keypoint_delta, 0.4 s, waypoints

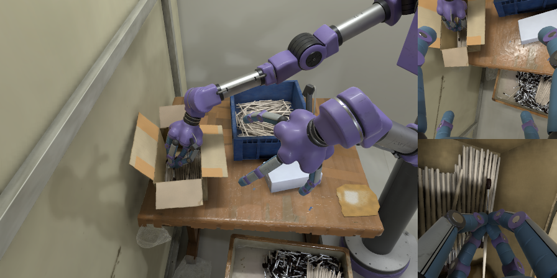R -176 876 857, -41 88 -23, -81 -23 55, 2, tips 0 -11 178, 12 1 179, -2 11 179, -14 -1 179. L 134 568 571, -32 80 51, 75 -11 65, 195, tips 0 110 179, 110 0 179, 0 -110 179, -110 0 179. Camera 1710, -4 66 75, 100 5 0

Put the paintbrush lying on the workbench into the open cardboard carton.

R500500500520505487480494513t500488500i512501500m498512500r490501499
